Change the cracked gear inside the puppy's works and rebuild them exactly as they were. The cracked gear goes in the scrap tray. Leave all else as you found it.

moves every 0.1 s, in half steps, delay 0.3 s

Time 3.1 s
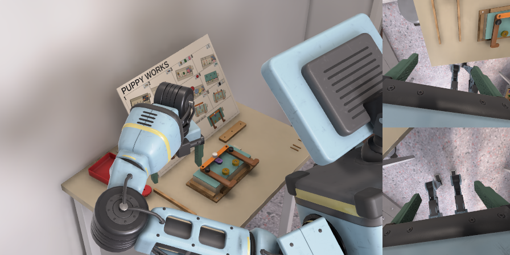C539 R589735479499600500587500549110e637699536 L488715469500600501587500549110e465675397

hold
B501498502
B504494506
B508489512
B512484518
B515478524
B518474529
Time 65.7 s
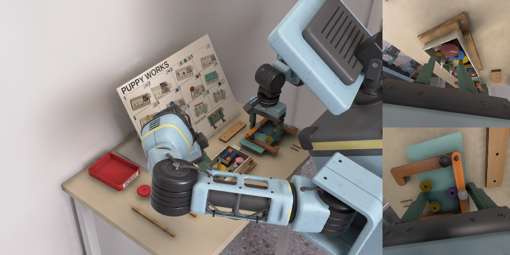C539 R555763565500600500422500563085e622701603 L509753512549587508484500599044e488690432

L500516500
hold
L500504500
hold
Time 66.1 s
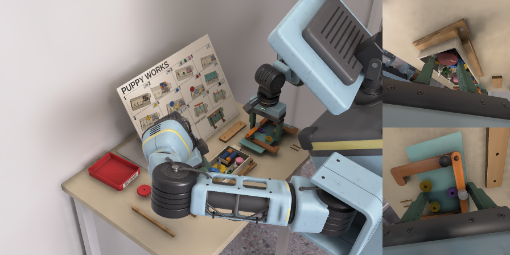C539 R555763565500600500422500563085e622701603 L509758513549587508483500599044e488693433

L500500500
L500500500500500500485
hold
hold
hold
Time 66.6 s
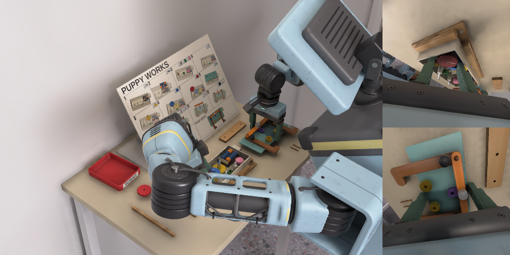C539 R555763565500600500422500563085e622701603 L509759513549587508483500599044e488694433

L500498500
L500486500
L500472500
L500460500e502474496
L496456500500498500500
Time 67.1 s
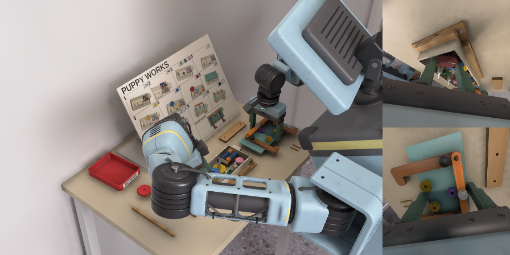C539 R555763565500600500422500563085e622701603 L509759513549587508483500599038e488694433

L472466493500488500500
L442478488500476500500
L420488482500466500500
L409496481500462500500
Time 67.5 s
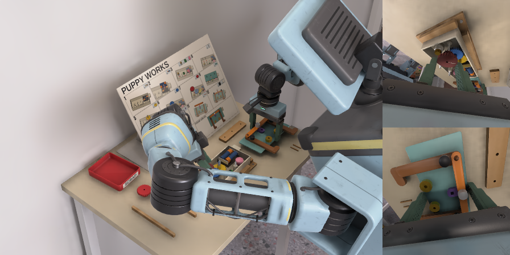C539 R555763565500600500422500563085e622701603 L508751513549587509482500598038e488690433

L404502483500458500500
L401504489500458500500e500500480
L402506498500458500500
L401508508499456502500
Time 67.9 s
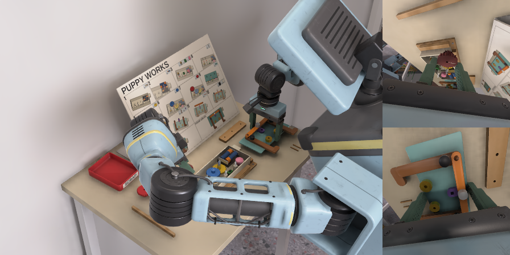C539 R555763565500600500422500563085e622701603 L491749509546586521458500591038e488690425

L402512520499456502500
L404512530499458502500
L407514538499458502500
L409514543499458502500
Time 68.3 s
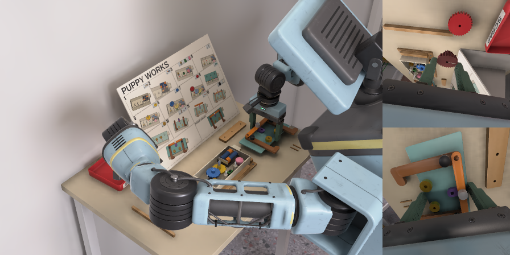C539 R555763565500600500422500563085e622700603 L470750509537586534431501572038e488691424

L418512543501462503500
L424512539501466503500
L442510530499474502500
L473506516
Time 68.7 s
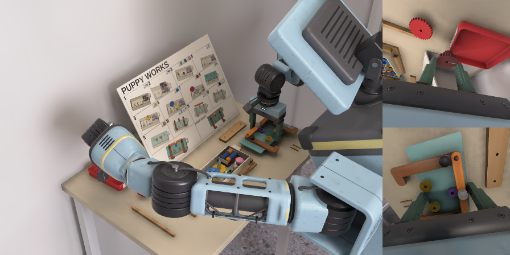C539 R555763565500600500422500563085e622700603 L450752517525587544412501548038e488695435

hold
hold
hold
hold
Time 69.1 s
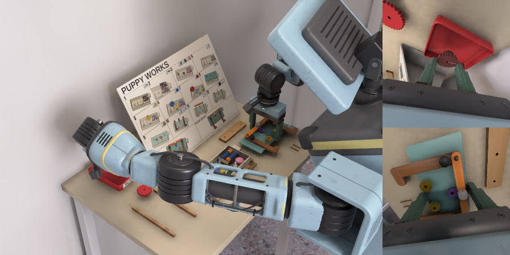C539 R555763565500600500422500563085e622700603 L440754522518587547406500535038e490699448

L502522501
L502542501
L502544501
L499528502
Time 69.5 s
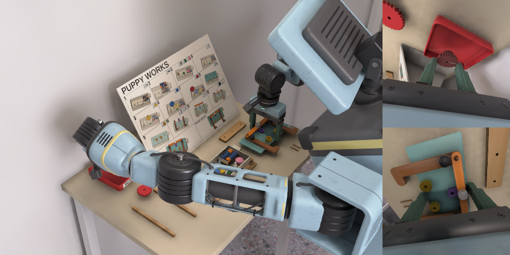C539 R555763565500600500422500563085e622700603 L440754522517587547406500535038e490699448

L500514500
L500506500
L501506498500500500500
hold
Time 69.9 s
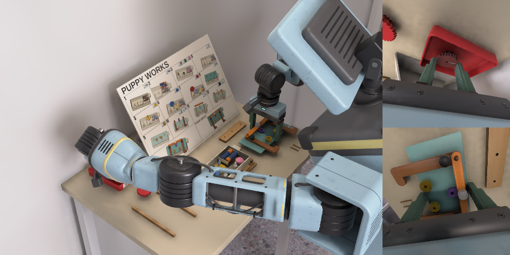C539 R555763565500600500422500563085e622700603 L440762522517587547406500535038e491703449

hold
L501506498498500499514
hold
hold
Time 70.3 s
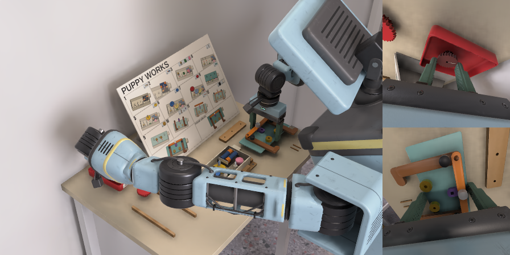C539 R555763565500600500422500563085e622700603 L440762522517586547406500535038e491703449

hold
L502494501
L506472496500504500500
L513454486500508500500
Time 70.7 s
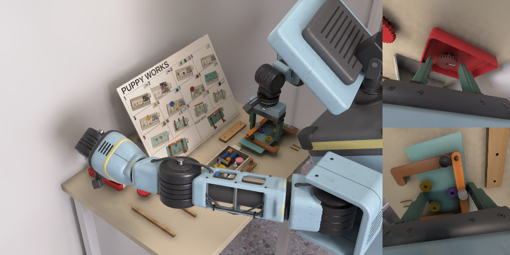C539 R555763565500600500422500563085e622700603 L440763522518587547406500535052e491703449

L536462466500524500500e487464443
L560484449500540500500e488470428
L571496439501548498500
L571498439501548498503
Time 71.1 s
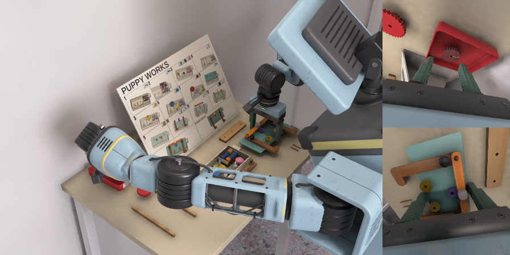C539 R555763565500600500422500563085e622700603 L442756520520587546408500539052e490700446

L565506442501544498500
L557510450500538500500
L535508468500524500500
hold
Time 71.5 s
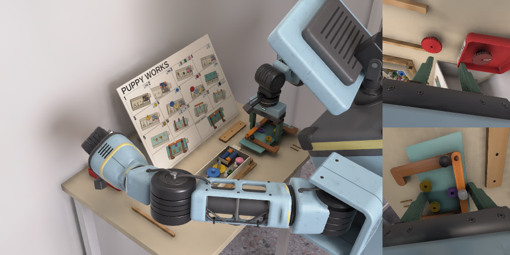C539 R555763565500600500422500563085e622701603 L457755508533587537426500567055e488696430

hold
hold
hold
hold
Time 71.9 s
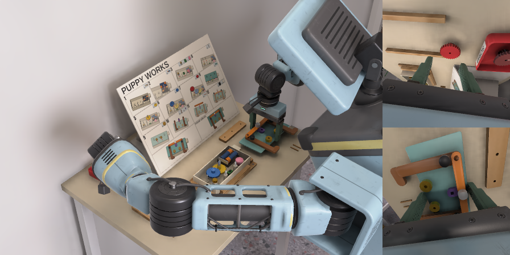C539 R555763565500600500422500563085e622701603 L463757502538587532436499577055e488696423

L498516504
L499532506
L500534504
L499524502
hold
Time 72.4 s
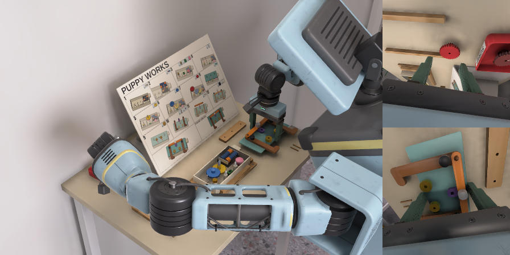C539 R555763565500600500422500563085e622701603 L463758502538587532436500577055e487696424

L500504500
hold
hold
L500500500500500500474
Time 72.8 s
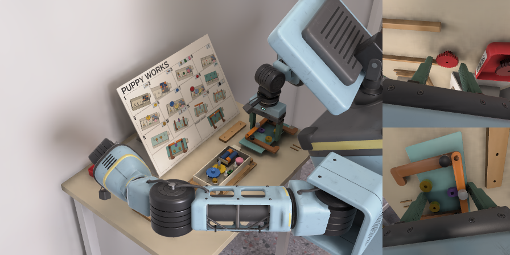C539 R555763565500600500422500563085e622701603 L463763503538587532436500577055e487699426

hold
hold
hold
L500496500
L500476500e500480500
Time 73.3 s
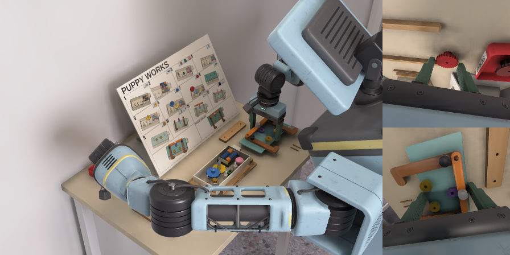C539 R555763565500600500422500563085e622701603 L463763503538587532436500577047e487699426

L500454500
L506444501
L518448500498506499500
L547466503499520497500
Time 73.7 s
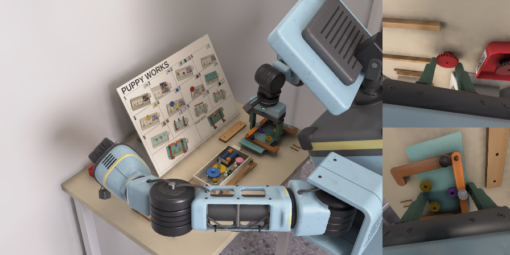C539 R555763565500600500422500563085e622701603 L463763503538587532436500577039e487698425

L580484505501534498500
L597496506500542500500
L599498505500544500500
L599500507501544498500
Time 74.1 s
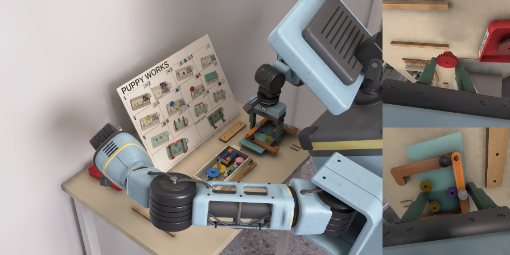C539 R555763565500600500422500563085e622701603 L467751503541587529441500581039e488692424

L598502509501540498500e500490518
L580504518500528500500
L558504527500516500500
L530506521
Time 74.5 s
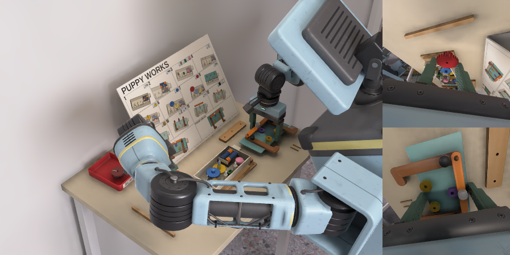C539 R555763565500600500422500563085e622701603 L486751504547587517466500594039e488692424

L509502509
hold
hold
L513502506
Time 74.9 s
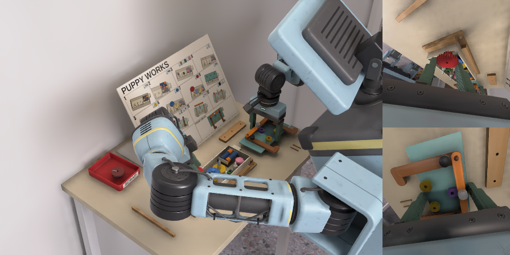C539 R555763565500600500422500563085e622701603 L502752509549587508484500599039e488691430

L526502515
L534502516
L533502515
L522504510
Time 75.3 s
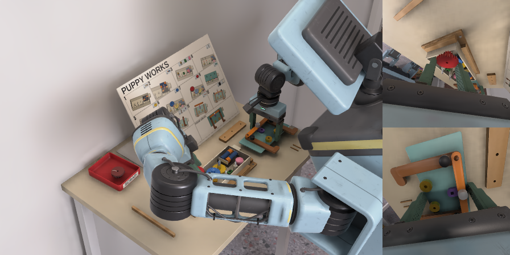C539 R555763565500600500422500563085e622701603 L502752509549587509483500599039e488691430

L511504505
L504504502
L500506500
L500508500
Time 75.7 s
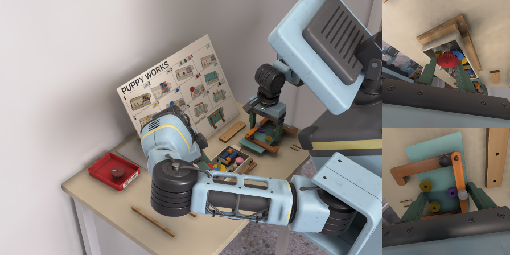C539 R555763565500600500422500563085e622701603 L509752513549587508483500599039e488691432

L500510500
L500508500
hold
hold
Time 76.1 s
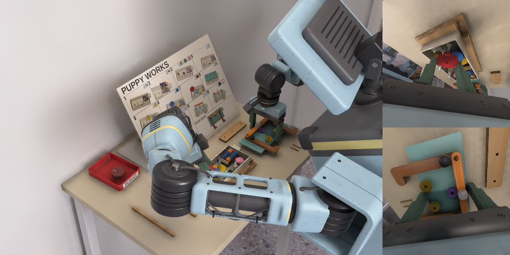C539 R555763565500600500422500563085e622701603 L509754513549587508483500599039e488692433

hold
L500508500
L500516500
L500522500
L500520500
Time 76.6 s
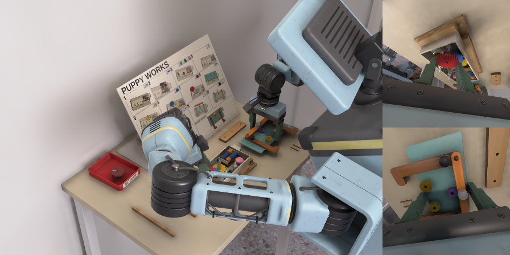C539 R555763565500600500422500563085e622701603 L509755513549587508483500599039e488692433

L500512500
hold
hold
L500500500500500500510
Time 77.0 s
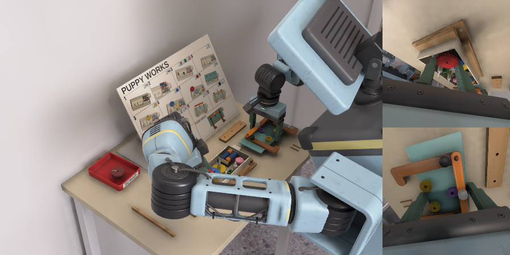C539 R555763565500600500422500563085e622701603 L509759513549587508483500599039e488694433

L500500500500500500504
L500498500
L501486498e501484498
L501470498
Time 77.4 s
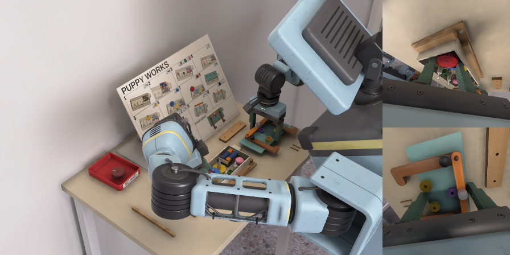C539 R555763565500600500422500563085e622701603 L509759513549587508483500599048e488694433

L498460495
L497458492
L498472495
hold
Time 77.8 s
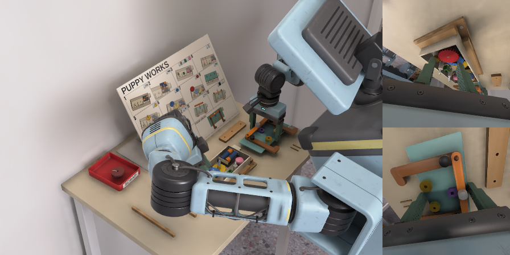C539 R555763565500600500422500563085e622701603 L509756513549587509483500599043e488692433

L500500500
hold
R500494500 L497496496
R500474500 L485480480
R498452499 L472462460
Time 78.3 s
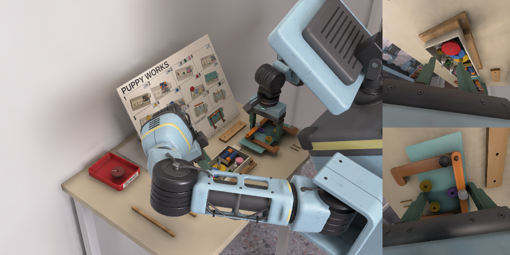C539 R555763565500600500422500563085e622701603 L509750512549587509483500599043e488690431

R494442490 L468460443
R483446481 L466470431500502500511
R464464459 L466480422
R447482439e431486467 L464486417498500499516e511494430
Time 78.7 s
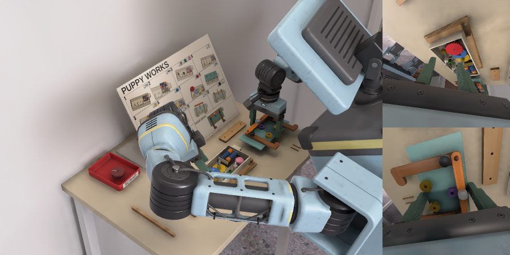C539 R555759565500600500422500563085e622698603 L507748509549587508483500599043e488688427

R440494430e422490459 L465490415e515496427
R439498429e424496455 L467490416500500500524e516500430
R439500427e425500449 L469490417
R439500427e430502447 L472490420
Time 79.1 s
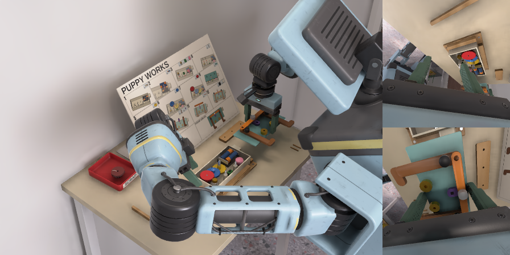C539 R548750556500600500422500562085e613694599 L499741492549587508484500599066e490687412

R440498430e433500441 L482494449
R440500430e435500436 L493500481
R440498430e441500434
R443504433e444504431
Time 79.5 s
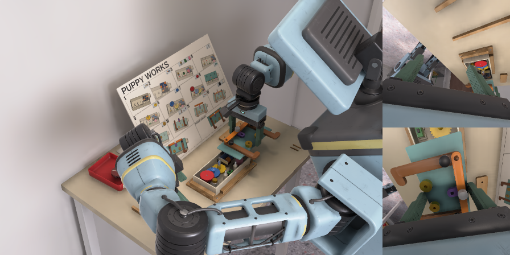C539 R535749541500600500422500563085e596694588 L492739474549587509483499599090e494688397

R456510448e458506445
R472518467
R489516486
L501498503
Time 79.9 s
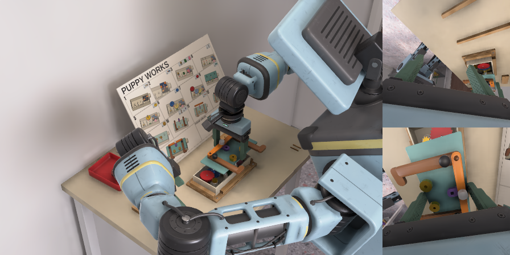C539 R522750526501600500422500563085e583694573 L491739471549587508484500599090e494688396

R500500500
hold
hold
R500500500500502500500
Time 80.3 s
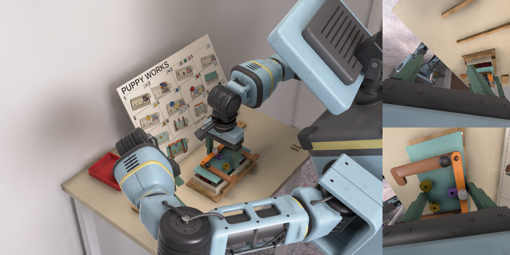C539 R519752521500600500422500563085e580696569 L491739471549587508484500599090e494688396

R500504500
R500508500
R500510500
hold
hold
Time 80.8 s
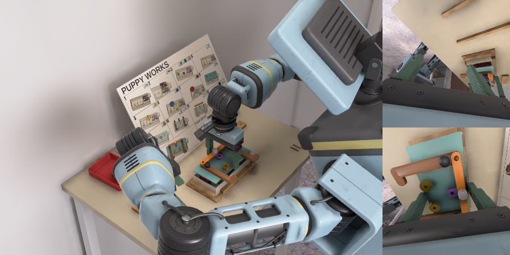C539 R519753521500600500423500563085e580696568 L491739472549587508484500599090e494688396

hold
R502504501
R502510501
R500516500
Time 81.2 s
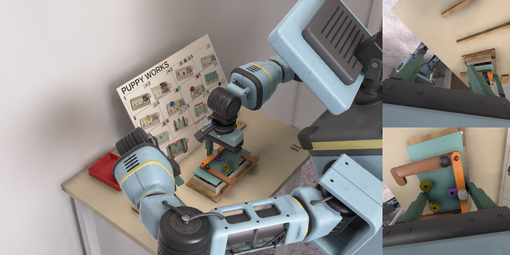C539 R518754521500600500423500563085e580697568 L491739472549587508484500599090e494688396

R500514500
R500508500
hold
hold
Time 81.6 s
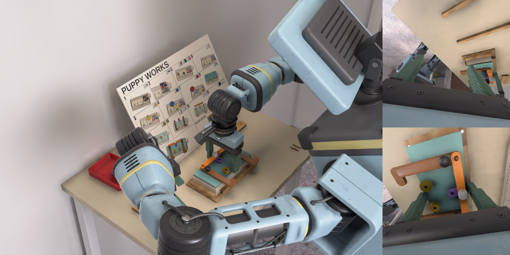C539 R519757521500600500423500563085e580698569 L491739472549587508484500599090e494688396

R500502500500500500510
hold
hold
hold
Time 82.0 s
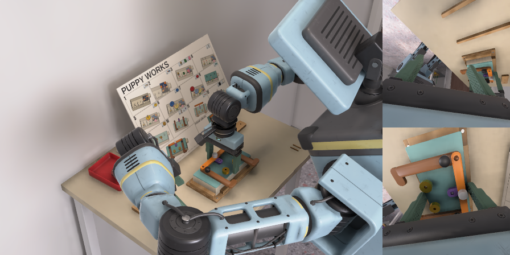C539 R519757521500600500423500563088e580699569 L491739471549587508484500599090e494688396

R500486500
R500458500
R499446497500486500500
R500456491500460500500e498474495
R502476486500432500497e498486495
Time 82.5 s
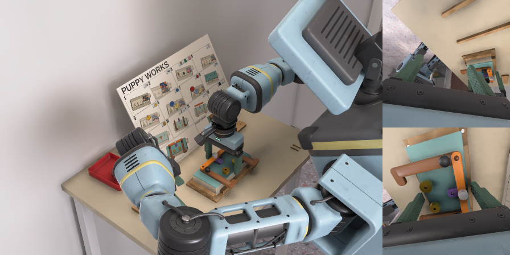C539 R519757521500600500423500563095e580698569 L491739472549587508484500599090e494688396

R504488482498410499500e498492495
R505498480498398499495
R502500481500394500500
R501500483500392500490
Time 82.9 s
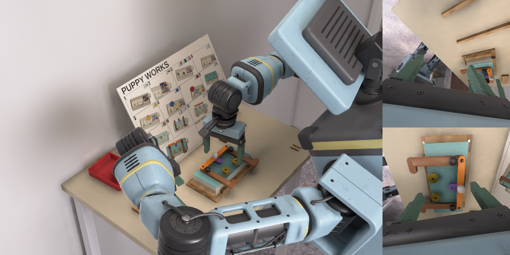C539 R519748520500600500408500540092e579694568 L491739471549587508484500599090e494688396

R502500486497392501500e494500493
R502500490497392501487
R502500490500392500500
R502502487500392500486
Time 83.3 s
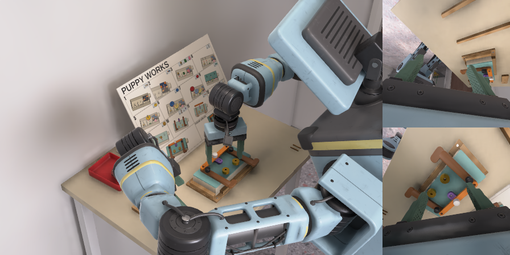C539 R520747516500600500404500474081e578695566 L491739472549587508484500599090e494688396

R501502489500392500500e496504494
R502508492498398499486e499502497
R502516492498408499500e499508497
R501526494499420502496e500516500
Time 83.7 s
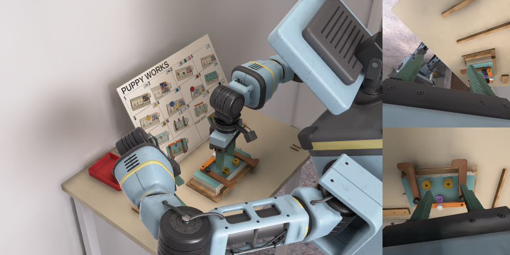C539 R520747513500600500460500408051e578696565 L491739472549587508484500599090e494688396

R502534496499432502500e498518499
R500528500500452500500
R499514502500476500500
R500502500
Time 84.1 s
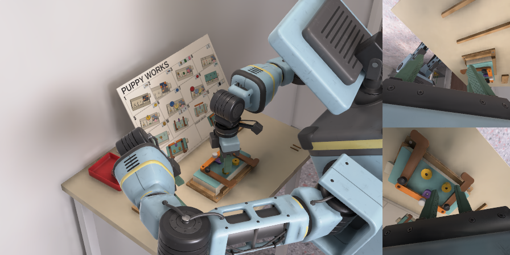C539 R520751512500600500527500404033e577697564 L491739471549587508484500599090e494688396

hold
hold
R500500500500502500478
hold
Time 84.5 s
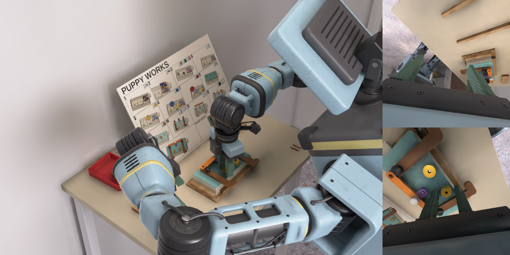C539 R520754512500600500548500412033e577699564 L491739471549587508484500599090e494688396

hold
hold
R500500500500522500500
R500500500500564500500
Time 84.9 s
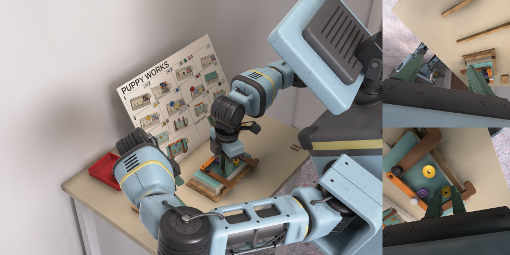C539 R520754512500600500547500412020e577699564 L491739471549587508484500599090e494688396

R500500500500596500500
R500500500500604500500e500496500
R500500500501606498500
R500500500501608498500
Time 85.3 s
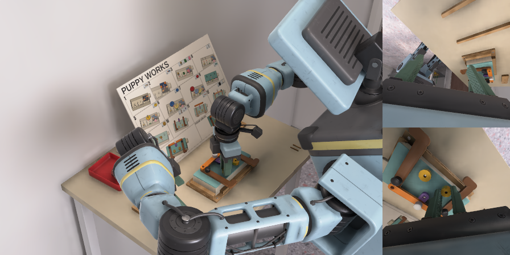C539 R520754512500600500519500402019e577700564 L491739472549587508484500599090e494688396

R500500500500608500500e498498499
R500500500502606501500
R500500500503606499500
R500500500501606498500e497498496
